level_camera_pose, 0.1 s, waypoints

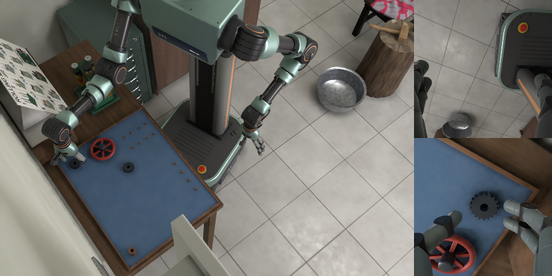R -478 1595 727, 1 100 0, -92 1 38, 52, tips 0 -35 146, 12 34 147, -12 34 147. L 212 1772 896, 0 100 0, -85 0 53, 126, tips 0 75 145, 12 -74 147, -12 -74 147. Base. Camera 2446, 2 89 46, 100 -2 0
R380899432501600500408501538052t500500500i500500500m500500500 L553943474500600500415500553126t500500500i500500500m500500500 B500500500

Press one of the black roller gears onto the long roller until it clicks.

R380905432501600500408501538052m500501500
